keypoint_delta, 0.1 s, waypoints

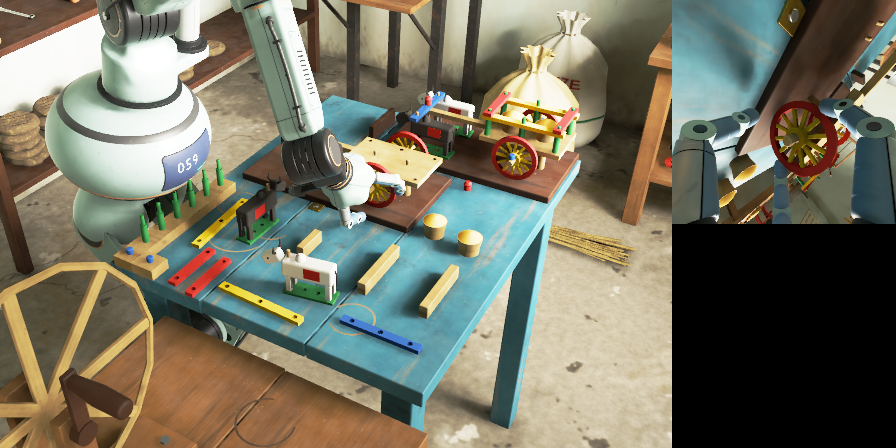R 53 796 1203, 37 69 62, 35 -72 59, 84, tips 0 -40 146, 49 23 147, -50 23 147. Base. Camera 849, 0 58 81, 100 1 0

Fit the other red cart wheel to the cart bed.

R499500499489521482510479516t500474501i510510501m490510501
